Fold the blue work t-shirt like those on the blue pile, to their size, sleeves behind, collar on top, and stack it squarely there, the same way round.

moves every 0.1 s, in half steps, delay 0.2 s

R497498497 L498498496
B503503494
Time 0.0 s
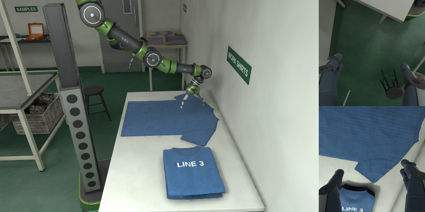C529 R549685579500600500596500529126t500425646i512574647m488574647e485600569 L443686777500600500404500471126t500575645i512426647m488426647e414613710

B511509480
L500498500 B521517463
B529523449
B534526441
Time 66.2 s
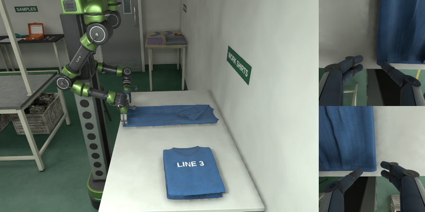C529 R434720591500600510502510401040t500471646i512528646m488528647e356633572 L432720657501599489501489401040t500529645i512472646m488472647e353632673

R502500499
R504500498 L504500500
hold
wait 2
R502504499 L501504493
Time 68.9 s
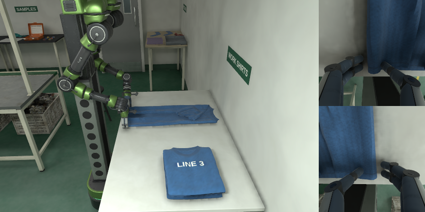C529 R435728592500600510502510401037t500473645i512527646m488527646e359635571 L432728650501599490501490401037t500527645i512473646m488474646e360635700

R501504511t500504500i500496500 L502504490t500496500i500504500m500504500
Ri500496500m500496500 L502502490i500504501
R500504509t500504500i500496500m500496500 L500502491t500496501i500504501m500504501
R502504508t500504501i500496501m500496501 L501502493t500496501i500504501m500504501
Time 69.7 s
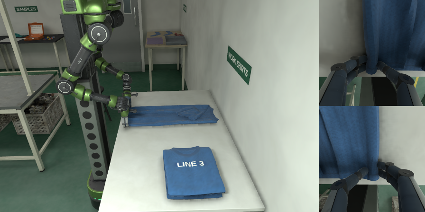C529 R435728594500599510502510401020t500483646i512519647m488522647e359635563 L433728648501599489501489401020t500518645i512482647m488481647e364636707

R500504509t500506500i500494500m500495500 L501502493t500495500i500506500m500505500
R501504506t500505500i500494500m500495500 L501502493t500495500i500507499m500506500
Rt500505500i500494500m500495500 Lt500495500i500507499m500506500
R501504502t500506500i500493499m500494500 Lt500495500i500507499m500506500
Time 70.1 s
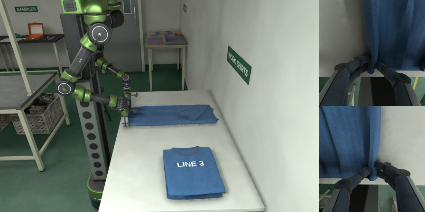C529 R435728596500599510502510401009t500489646i512514647m488517647e360636559 L433728646501599489501489401009t500513646i512488647m488486647e366636711

Rt500501500i500493499m500494500 Lt500495500i500506500m500506500
Rt500500499i500492499m500493499 Lt500499499i500507499m500507499
Ri500497499m500492499 Lt500500499i500508499m500508499
Rm500492499 Li500509498m500508498
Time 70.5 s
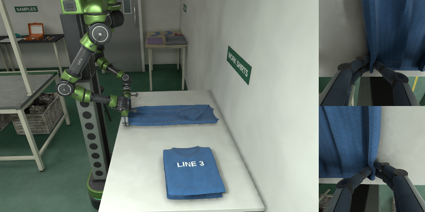C529 R435728596500599511502511401004t500491646i512512648m488513648e360636557 L433728646501599489501489401003t500510646i512491648m488490648e367636712

Rm500493499 Lm500508499
Rt500501500m500492499 Lt500492497i500508496m500507497
Rm500492499 Lt500480490i500517491m500516491
Rm500492499 Lt500469482i500525485m500524485
Rt500513494i500488495m500488494 Lt500468480i500527484m500526484
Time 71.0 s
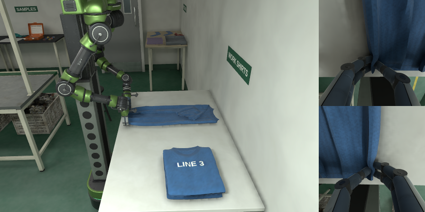C529 R435728596500599511502511401004t500489646i512511648m488508648e360636557 L433728646501599489501489401000t500512646i512495648m488494648e367636712

Rt500525486i500479490m500479488
Rt500533479i500472485m500473483 Lm500524486
Rt500531480i500475486 Lt500471482
Ri500476487
hold
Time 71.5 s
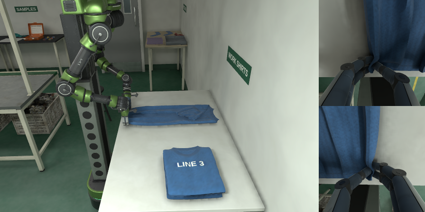C529 R435728596500599511502511401000t500491645i512507646m488506647e360636557 L433728646501599489501489401000t500509644i512495648m488496646e367637712

hold
R506494499 L506494499
R514484498499500498500 L515484500
R526470499498500496500 L527470501501498497500
R533460500498500496500t500529482 L536460501503498497500
R538454502498502496500 L540454501502500495500
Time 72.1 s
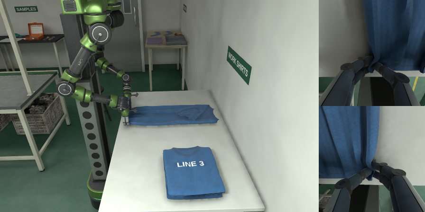C529 R436727596500599511502511401000t500492644i512507646m488506647e360636558 L434727646501599489501489401000t500508644i512495648m488496646e367637710

R542452500497502495500 L542452500502500495500
R542452500497500495500 L542452500502500495500
R542452500497500495500 L543452502503500497500
R543452502 L543452502503500497500
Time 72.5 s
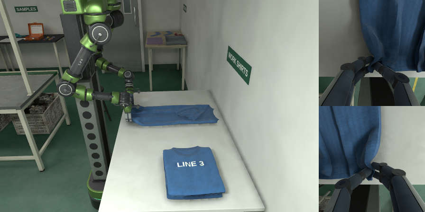C529 R442720596503600509502509400000t500492644i512506646m488505647e361637558 L440720646503599490502490400000t500508644i512495648m488496646e365637705

R543452502497500495500 L543452502502500495500
R542452500497500495500 L544452500504500494500
R542452500497500495500 L544452500
R542452500 L543452502502500495500
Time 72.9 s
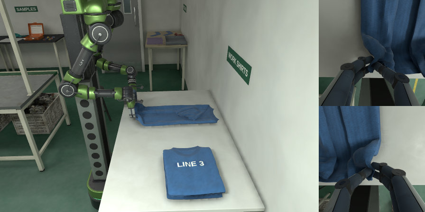C529 R449712596506599508502508400000t500492644i512506646m488505647e364639559 L447712647506599492501492400000t500508644i512495648m488496646e365639700

R543452502498500496500 L543452502502500495500
R545454501497500495500 L542452500502500495500
R543454502497500495500 L544452500502500495500
R545454501497500495500 L545454501502500495500
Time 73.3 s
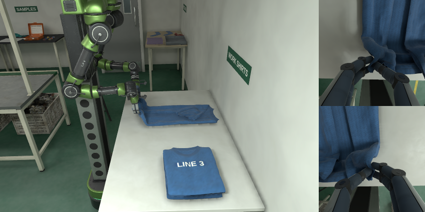C529 R456703596509599507502507400000t500492644i512506646m488505647e368642560 L454703647509599493501493400000t500508644i512495648m488496646e368642696

R544454500497500495500 L543454502502500495500
R544452500 L545454501502500495500
R542454500497502495500 L545454501502500495500
R543454502 L545454501504500494500
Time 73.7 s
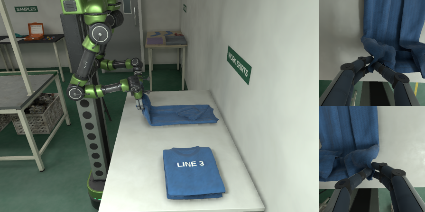C529 R464695597512599505503505400000t500492644i512506646m488505647e373645561 L462695647512599494501494400000t500508644i512495648m488496646e373645693

R545454501499500494500 L545454501
R545454501499500494500 L543454502503498497500
R545454501497500495500 L545454501502498495500
R545456501497500495500 L545454501502500495500
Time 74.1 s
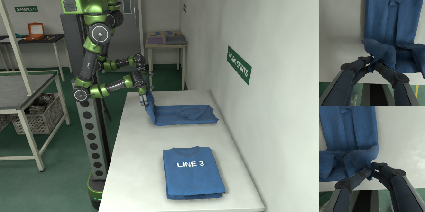C529 R472687597515599504502504400000t500492644i512506646m488505647e380649562 L470687647515599496501495400000t500508644i512495648m488496646e379649690

R545456501 L545456501502500495500
R545456501497500495500 L545456501502500495500
R547456501 L545456501502500495500
R547456501497500495500 L547456501502500495500
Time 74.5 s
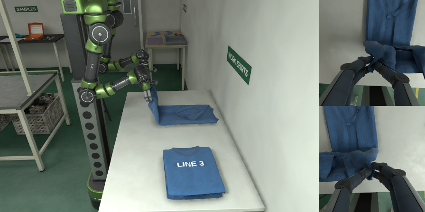C529 R479680597518598503502503400000t500492644i512506646m488505647e389652564 L477680648518598497501496400000t500508644i512495648m488496646e388652687

R547456502 L547456501502500495500
R546456503499500494500 L547458501502500495500
R547458502497500495500 L547458502504500494500
R547460501497502495500 L547460502
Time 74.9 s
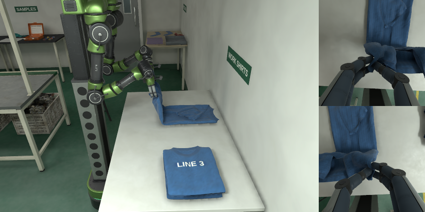C529 R488672597521598502502502400000t500492644i512506646m488505647e400655566 L486672648521598498501497400000t500508644i512495648m488496646e398655684

R547460501497500495500 L547460502502500495500
R549460502497500495500 L549460502502500495500
R547464502499500494500 L547464501502500495500
R533474500 L533474500
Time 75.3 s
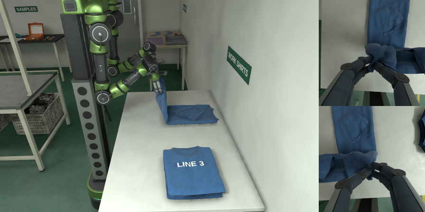C529 R496665598523597501502500400000t500492644i512506646m488505647e411657568 L494665648524597499501499400000t500508644i512495648m488496646e409657681

hold
hold
hold
hold
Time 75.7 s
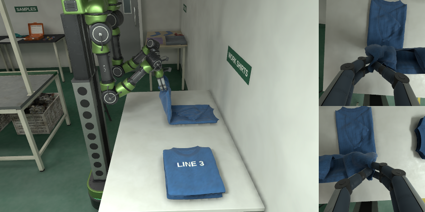C529 R503661598526597501502500400000t500492644i512506646m488505647e419657569 L501661648526597500501500400000t500508644i512495648m488496646e417657679

hold
hold
hold
R496500502
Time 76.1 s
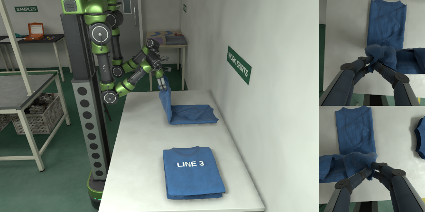C529 R503661598526597501502500400000t500492644i512506646m488505647e419657569 L501661648526597500501500400000t500508644i512495648m488496646e417657679

L496498500
hold
hold
hold
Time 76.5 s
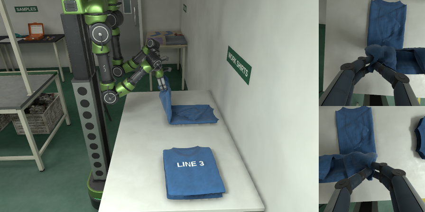C529 R503661598526597501502500400000t500492644i512506646m488505647e419657569 L501661648526597500501500400000t500508644i512495648m488496646e417657679

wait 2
R497498499
hold
R511494499 L511496499
R531490501 L529490502
R547496502 L547496502
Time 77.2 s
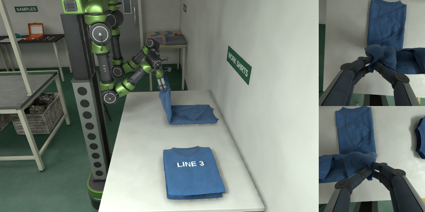C529 R503661598526597501502500400000t500492644i512506646m488505647e419657569 L501661648526597500501500400000t500508644i512495648m488496646e417657679

R556508503 L556508503
R555522501 L556520503
R554528502 L554526502
R551528501 L552530503
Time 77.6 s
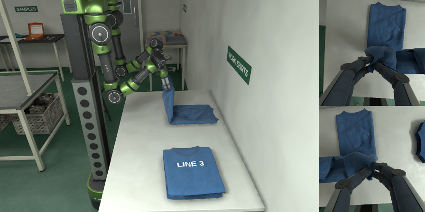C529 R511661598526597501502500400000t500492644i512506646m488505647e426657570 L509661649526597500501500400000t500508644i512495648m488496646e424657678

R549530502 L551532501
R551532501 L552534503
R551536501 L552534503
R551536501 L550536503
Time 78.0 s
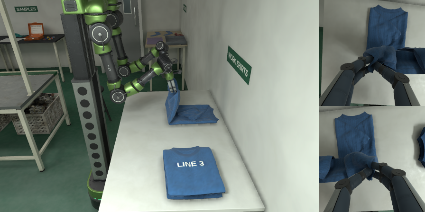C529 R520666598526597501502500400000t500492644i512506646m488505647e432656571 L518666649526597500501500400000t500508644i512495648m488496646e429656678

R549536502 L549536502
R548536500 L547538502
R547538501 L547536502
R547538501 L547538502
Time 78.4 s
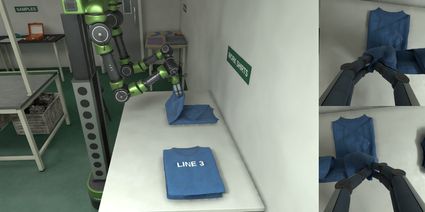C529 R529673599526597501502500400000t500492644i512506646m488505647e437656571 L527673649525597500501500400000t500508644i512495648m488496646e434656677

R547538502 L547538502
R547540501 L547540501
R547540501 L547540501
R545540501 L547538501
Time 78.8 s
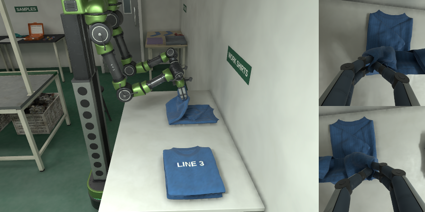C529 R538680599526597501502500400000t500492644i512506646m488505647e442654572 L536680650526597500501500400000t500508644i512495648m488496646e439654677

R545538501 L546540503
R545540501 L546540503
R545540501 L545540501
R545542501 L545540501
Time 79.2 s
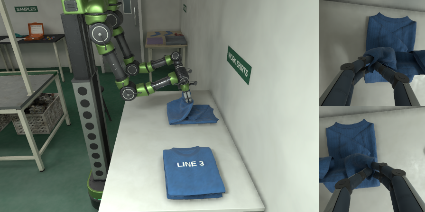C529 R546687599526597501502500400000t500492644i512506646m488505647e447653572 L544687650525597500501500400000t500508644i512495648m488496646e445653676

R545542501 L545542501
R545542501 L545542501
R545540501 L545542501
R544542500 L543542502
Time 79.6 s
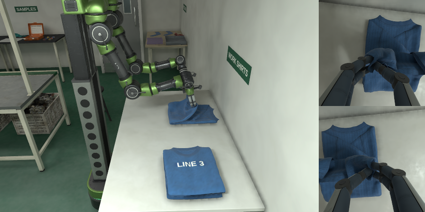C529 R554694599526597501502500400000t500492644i512506646m488505647e453651573 L552694650525597500501500400000t500508644i512495648m488496646e451651676

R542542500 L543542502
R542542500 L543542502
R542542500 L543542502
R542542500 L545542501
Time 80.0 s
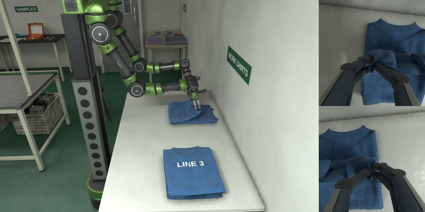C529 R562702599526597501502500400000t500492644i512506646m488505647e461648573 L560702651526597500501500400000t500508644i512495648m488496646e458648676

R545542501 L545542501
R543542502 L545542501
R543542502 L543542502
R536538501 L537538503
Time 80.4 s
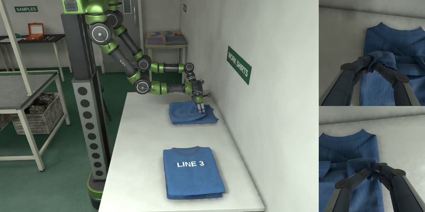C529 R570710600526597501502500400000t500492644i512506646m488505647e469643574 L568710651526597500501500400000t500508644i512495648m488496646e467643675

R529528500 L528530503
R517518499 L516518501
hold
hold
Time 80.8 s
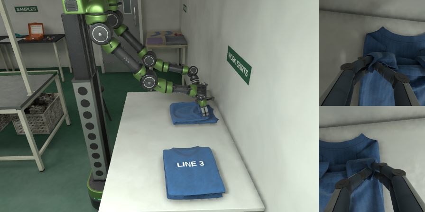C529 R576716600526597501502500400000t500492644i512506646m488505647e479635574 L575716651526597500501500400000t500508644i512495648m488496646e477635675

hold
hold
hold
hold
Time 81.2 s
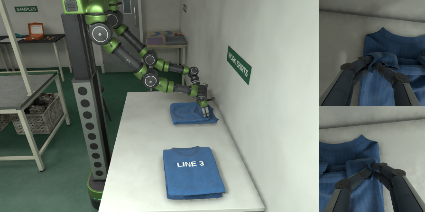C529 R577717600526597501502500400000t500492644i512506646m488505647e481633575 L575717651526597500501500400000t500508644i512495648m488496646e479634675

hold
R496496500
R494494501 L496494500
hold
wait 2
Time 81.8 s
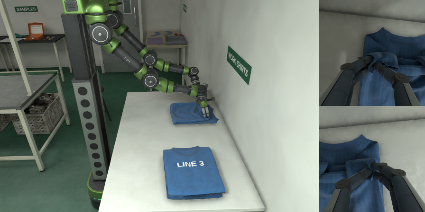C529 R577717600526597501502500400000t500492644i512506646m488505647e481634575 L575717651526597500501500400000t500508644i512495648m488496646e479634675

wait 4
R498496496 L497498503
R497496495t500522486i500483490m500481488 L498498505t500478487i500520488m500517490
R498496492t500503496i500501497m500500496 L497496508t500497497i500500496m500498497
R498496490t500483501i500518500m500519499 L498496510t500517501i500481499m500479500
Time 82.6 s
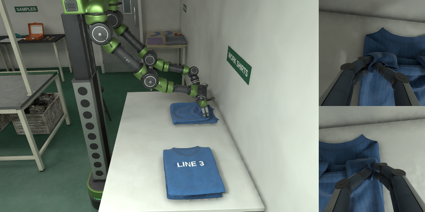C529 R577717600526597501502500400000t500492644i512506646m488505647e481634575 L575717651526597500501500400000t500508644i512495648m488496646e479634675

R498496490t500477502i500522501m500523500 L498496510t500523502i500477499m500475500
R498496490t500475503i500523502m500524501 L498496510t500525503i500476500m500475501
R498496492t500487501i500512500m500513500 L497496508t500512501i500487500m500487500
R498496492t500497500i500504500m500504500 L497496508t500503500i500495500m500496500
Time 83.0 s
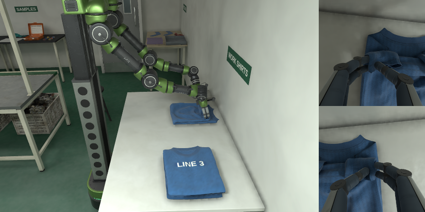C529 R577716598526597501502500400021t500481644i512519646m488518646e481634574 L575717653526597500501500400020t500519644i512483646m488482646e479634676

R498496492m500499500 L497496508
R498496490t500502500 L498496510
R498496490i500499500 L498496510
R498496490 L498496510
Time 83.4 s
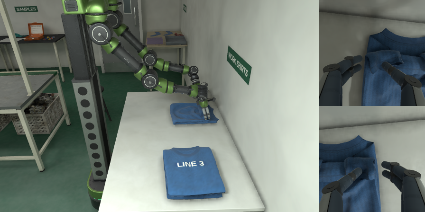C529 R577716597526597501502500400044t500469645i512530646m488530646e481634573 L576716654526597500501500400044t500531645i512470646m488470646e478634676

R496496491 L498496510
R497496493 L498496510
R498496492 L497496508
R498496492 L499496507
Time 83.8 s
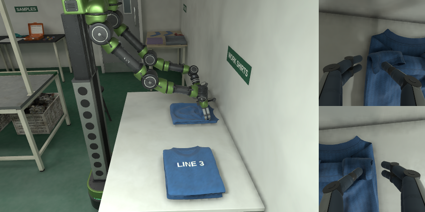C529 R577716595526597501502500400043t500470645i512529646m488529646e481634573 L576716656526597500501500400043t500531645i512470646m488470646e478634677

hold
hold
R497498499
hold
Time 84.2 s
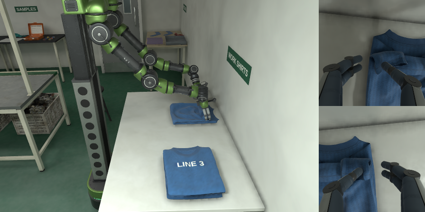C529 R577716594526597501502500400043t500470645i512529646m488529646e481634572 L576716657526597500501500400043t500531645i512470646m488470646e479634677

hold
R489494505499500503500 L488494497501500502500
R478492510 L478490490
R465488516500500504500 L467488485500500504500
R458488519499500507500 L460488479501500506500
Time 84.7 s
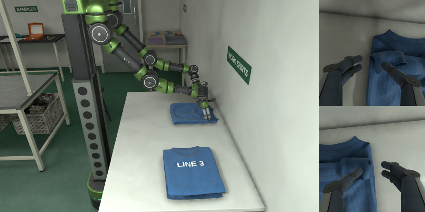C529 R577716594525597500502500400043t500470645i512529646m488529646e481634572 L575716657525597500501500400043t500531645i512470646m488470646e478634677

R457488522500500509500 L459488477500500509500
R460492523501500511500 L461492476500500509500
R466496522500500509500 L466496478500500509500
R471500522500500509500 L472500478500500509500
